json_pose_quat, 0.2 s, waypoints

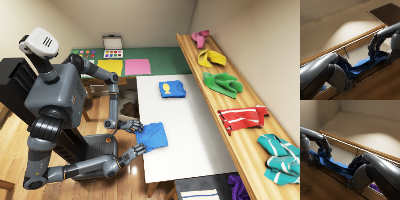R 457 -217 800, 78 40 -48, 48 10 87, 25, tips 18 29 122, 26 70 124, 6 73 124, -15 69 121. L 456 -101 797, 81 -33 -49, -50 7 -86, 26, tips 17 -28 123, 25 -68 124, 6 -74 124, -15 -72 121. Base. Camera 418 -573 1721, 13 63 -77, 99 -14 5
{"right": {"position": [0.457, -0.217, 0.800], "rotation": [0.238, 0.496, 0.704, 0.450], "gripper": 0.025, "thumb": [0.018, 0.029, 0.122], "index": [0.026, 0.070, 0.124], "middle": [0.006, 0.073, 0.124], "ring": [-0.015, 0.069, 0.121]}, "left": {"position": [0.456, -0.101, 0.797], "rotation": [0.255, -0.527, 0.684, -0.435], "gripper": 0.026, "thumb": [0.017, -0.028, 0.123], "index": [0.025, -0.068, 0.124], "middle": [0.006, -0.074, 0.124], "ring": [-0.015, -0.072, 0.121]}, "base": [0.000, 0.000, 0.000]}

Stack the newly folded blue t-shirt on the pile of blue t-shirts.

{"right": {"position": [0.455, -0.218, 0.799], "rotation": [0.249, 0.488, 0.695, 0.467], "gripper": 0.020, "thumb": [0.018, 0.037, 0.120], "index": [0.026, 0.064, 0.123], "middle": [0.006, 0.069, 0.123], "ring": [-0.015, 0.066, 0.121]}, "left": {"position": [0.453, -0.101, 0.798], "rotation": [0.265, -0.520, 0.674, -0.452], "gripper": 0.007, "thumb": [0.018, -0.039, 0.120], "index": [0.024, -0.060, 0.122], "middle": [0.006, -0.069, 0.123], "ring": [-0.014, -0.066, 0.121]}}
